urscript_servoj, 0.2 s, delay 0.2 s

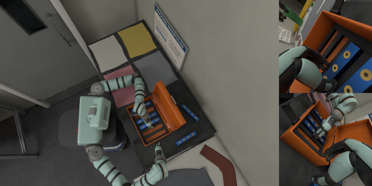R joints 98 73 -32 86 156 -116 -17, 577 -234 162, 26 3 -97, -14 99 0, 44, tips 13 11 105, 18 68 105, 3 68 106. L joints 99 40 -47 112 100 -100 51, 519 -40 40, 15 7 -99, -42 91 0, 32, tips 11 -17 104, 17 -62 106, 3 -61 105. Torso joints 77. Base. Camera 524 -245 1319, -5 33 -94, 100 -6 -7
servoj([1.7040, 1.2810, -0.5595, 1.5004, 2.7285, -2.0234, -0.3041]) # right
rq_move(117) # right
set_thumb([0.013, 0.011, 0.105]) # right
set_index([0.018, 0.068, 0.105]) # right
set_middle([0.003, 0.068, 0.106]) # right
servoj([1.7337, 0.6908, -0.8243, 1.9535, 1.7437, -1.7418, 0.8973]) # left
rq_move(153) # left
set_thumb([0.011, -0.017, 0.104]) # left
set_index([0.017, -0.062, 0.106]) # left
set_middle([0.003, -0.061, 0.105]) # left
set_torso([0.077])
set_base([0.000, 0.000, 0.0000])

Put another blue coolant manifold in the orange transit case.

servoj([1.7011, 1.2803, -0.5589, 1.5009, 2.7269, -2.0219, -0.3057]) # right
rq_move(118) # right
servoj([1.7931, 0.7086, -0.7970, 1.9370, 1.8296, -1.7818, 0.9149]) # left
rq_move(145) # left
set_thumb([0.013, -0.016, 0.104]) # left
set_index([0.018, -0.062, 0.105]) # left
set_middle([0.004, -0.063, 0.105]) # left
